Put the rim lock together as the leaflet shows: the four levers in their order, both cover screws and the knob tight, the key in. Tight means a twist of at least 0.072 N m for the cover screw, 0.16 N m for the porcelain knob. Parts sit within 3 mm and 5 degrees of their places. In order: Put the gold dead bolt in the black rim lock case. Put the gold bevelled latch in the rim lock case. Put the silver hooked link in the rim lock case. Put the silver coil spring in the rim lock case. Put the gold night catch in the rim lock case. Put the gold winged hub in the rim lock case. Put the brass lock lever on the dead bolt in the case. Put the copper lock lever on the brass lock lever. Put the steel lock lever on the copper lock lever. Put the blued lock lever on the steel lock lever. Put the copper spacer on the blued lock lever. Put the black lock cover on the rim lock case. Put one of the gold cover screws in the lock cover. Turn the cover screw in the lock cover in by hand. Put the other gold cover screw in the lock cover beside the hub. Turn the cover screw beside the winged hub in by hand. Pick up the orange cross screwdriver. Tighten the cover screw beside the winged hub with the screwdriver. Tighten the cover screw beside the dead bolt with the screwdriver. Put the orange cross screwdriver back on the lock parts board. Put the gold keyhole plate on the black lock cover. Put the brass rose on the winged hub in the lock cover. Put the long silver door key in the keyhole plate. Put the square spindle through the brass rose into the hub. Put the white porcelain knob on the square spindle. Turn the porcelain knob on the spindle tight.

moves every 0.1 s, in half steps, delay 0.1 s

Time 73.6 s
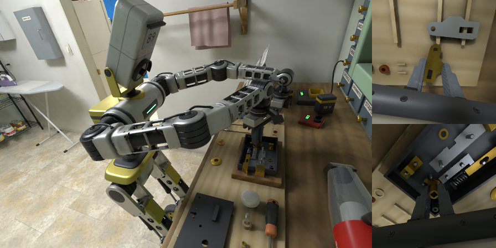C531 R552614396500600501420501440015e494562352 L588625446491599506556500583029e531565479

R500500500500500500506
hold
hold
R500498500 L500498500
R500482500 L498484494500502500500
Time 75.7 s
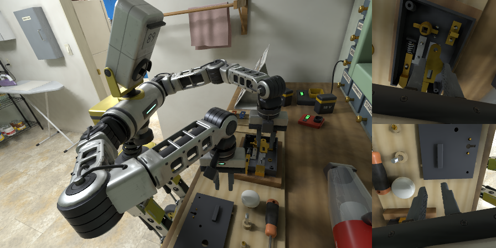C531 R510609338501600501403501525026e449559299 L553608380500600501594500465029e525557446

R469530460498518501500
R486516480 L501500502497500499500
R496506495500502500500
L501500502500500500500
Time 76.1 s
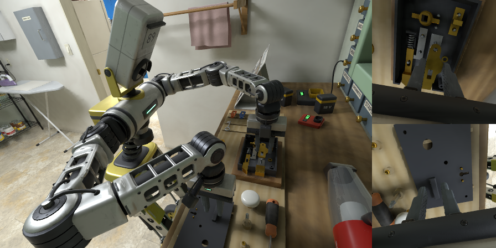C531 R502615329500600500408500539026e439563294 L552609377500600500592500460029e525558444

hold
hold
L500502500500502500500
L500506500
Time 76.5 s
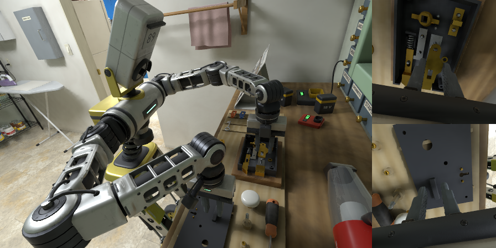C531 R502615329500600500408500539026e438564294 L552609378500600500592500460029e525558445

L500510500500502500500
L501510502
L503510501
L502510499
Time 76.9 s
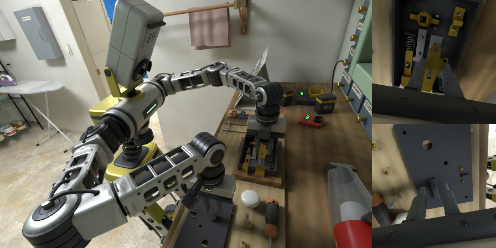C531 R502615329500600500408500539026e439564294 L552611378500600500591500459029e525559445

L500510500
L500510500
L500510500
L500510500
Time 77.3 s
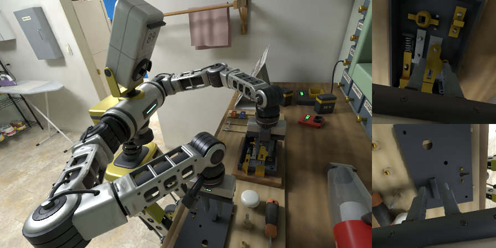C531 R502615329500600500408500539026e439564294 L552613378500600500591500459029e525560445

L500510500
L500510500
L500508500
L500508500
